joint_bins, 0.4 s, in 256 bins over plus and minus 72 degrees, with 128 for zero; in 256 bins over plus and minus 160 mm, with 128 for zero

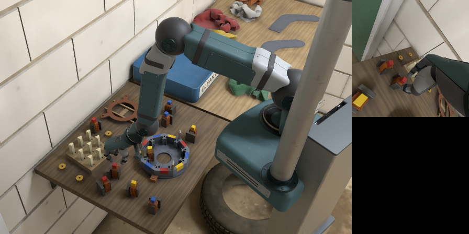R joints -32 69 105 -31 -6, 493 284 98, 4 -5 -100, 80 59 0, 14, tips 15 26 124, 15 67 126, 6 44 74. Torso joints 903. Base. Camera -327 785 1214, 53 -50 -68, -66 -75 5

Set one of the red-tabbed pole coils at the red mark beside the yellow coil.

128 128 128 128 128 38 128 128 128 128 128 128 128 128 128 128 128 128 128
